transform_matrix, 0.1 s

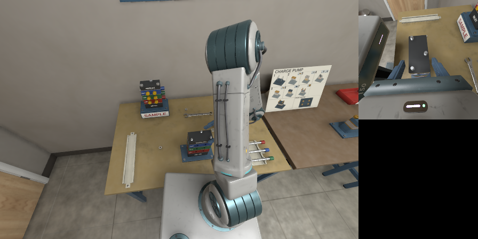R 353 19 210, -12 70 -70, 99 17 0, 72. Base. Camera -3 153 808, 59 2 -80, 3 -100 0
matrix: -0.120 0.985 -0.121 0.353 0.694 0.171 0.699 0.019 0.710 0.000 -0.704 0.210; gripper: 0.072
base: 0.000 0.000 0.000

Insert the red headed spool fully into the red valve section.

matrix: -0.273 0.936 -0.222 0.357 0.714 0.352 0.605 -0.019 0.644 0.007 -0.765 0.231; gripper: 0.038
